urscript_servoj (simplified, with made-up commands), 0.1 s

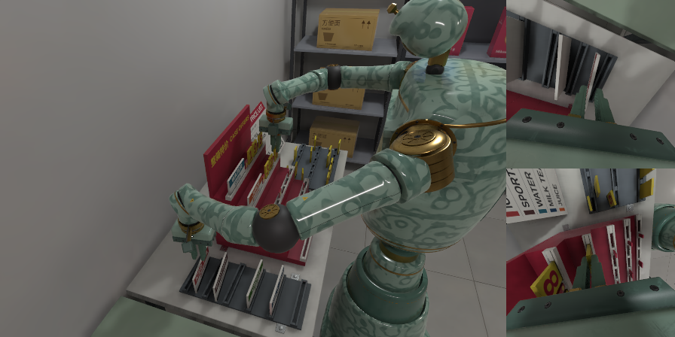R joints 83 24 -82 93 117 -115 12, 477 -85 219, 0 0 -100, -100 -9 0, 5. L joints 74 44 -85 65 107 -89 -30, 548 362 96, 0 0 -100, 98 22 0, 16. Torso joints 378. Base. Camera 138 834 824, 35 -74 -58, -91 -40 -3
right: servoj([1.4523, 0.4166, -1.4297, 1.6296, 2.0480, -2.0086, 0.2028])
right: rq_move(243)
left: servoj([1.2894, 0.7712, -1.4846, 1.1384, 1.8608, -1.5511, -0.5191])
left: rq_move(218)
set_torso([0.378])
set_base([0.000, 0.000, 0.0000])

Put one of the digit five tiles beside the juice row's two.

right: servoj([1.4508, 0.4151, -1.4291, 1.6257, 2.0467, -2.0084, 0.2001])
right: rq_move(218)
left: servoj([1.2878, 0.7722, -1.4847, 1.1398, 1.8595, -1.5493, -0.5190])
set_base([0.000, 0.000, -0.0001])
